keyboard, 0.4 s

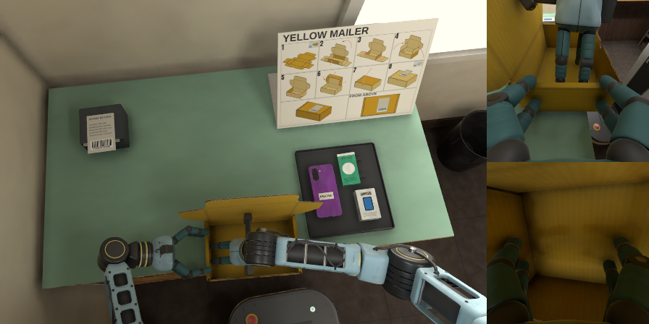R 2 1071 106, -22 97 6, 97 22 5, 112, tips 18 -66 131, 19 66 131, -19 59 134, -19 -64 133. L -88 1037 106, 91 40 8, 8 1 -100, 78, tips 19 47 131, 19 -47 131, -19 -46 132, -19 47 131. Base. Camera 1104, 1 95 32, 100 -1 0

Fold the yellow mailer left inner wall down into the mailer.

R> d1 r8 w13 e2 l1 middle 0 6 -3 L> a6 r1 w10
